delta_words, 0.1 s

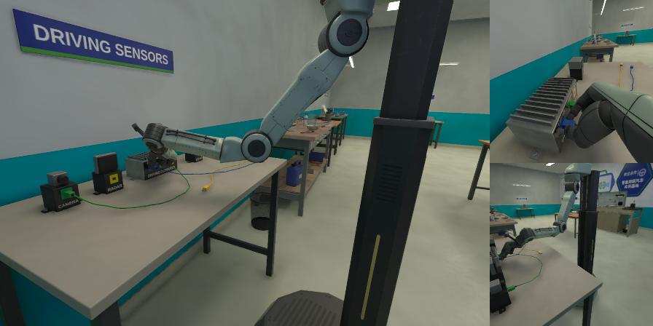R -383 290 981, -57 76 31, 47 -1 88, 1, tips 17 44 147, 23 73 151, 9 54 75, -13 52 68. Base. Camera 351, 1 26 96, 100 -3 0

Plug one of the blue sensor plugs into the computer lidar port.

R right 2 down 1 ccw 1 close 1t505523491i504471487m500499501r500499500 B500500500
